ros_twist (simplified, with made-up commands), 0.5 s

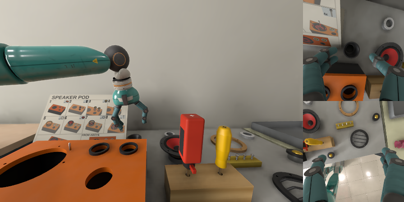R 385 -330 315, 30 -7 -95, -1 -100 7, 126, tips 0 -75 146, 12 74 147, -12 74 147. L 576 121 150, 32 -8 -94, 20 -97 15, 75, tips 0 47 146, 12 -45 147, -12 -45 147. Base. Camera 200 9 294, 98 9 -15, 10 -100 0

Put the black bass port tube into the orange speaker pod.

right_twist: {linear: {x: 0.000, y: 0.000, z: 0.000}, angular: {x: 0.00, y: 0.00, z: 0.00}}
right_gripper: {position: 0.126}
right_thumb: {thumb_x: 0.000, thumb_y: 0.000, thumb_z: 0.000}
right_index: {index_x: 0.000, index_y: 0.000, index_z: 0.000}
right_middle: {middle_x: 0.000, middle_y: 0.000, middle_z: 0.000}
left_twist: {linear: {x: 0.009, y: -0.002, z: -0.024}, angular: {x: 0.04, y: 0.22, z: 0.00}}
left_gripper: {position: 0.075}
left_thumb: {thumb_x: 0.000, thumb_y: 0.000, thumb_z: 0.000}
left_index: {index_x: 0.000, index_y: 0.000, index_z: 0.000}
left_middle: {middle_x: 0.000, middle_y: 0.000, middle_z: 0.000}
cmd_vel: {linear: {x: 0.000, y: 0.000}, angular: {z: 0.000}}
